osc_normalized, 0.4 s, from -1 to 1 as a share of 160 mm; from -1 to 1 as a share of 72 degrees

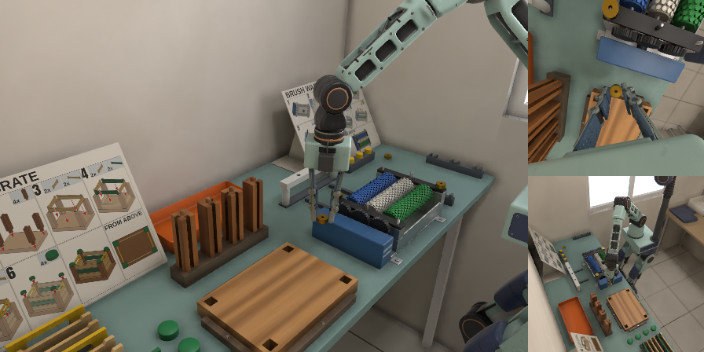R 440 310 121, 0 0 -100, -86 -52 0, 26. Base. Camera -48 1045 654, 60 -66 -45, -74 -68 0

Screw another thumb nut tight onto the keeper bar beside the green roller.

[-0.257, -0.270, 0.144, -0.002, 0.003, 0.537, 1.00, 0.000, 0.000, 0.000]
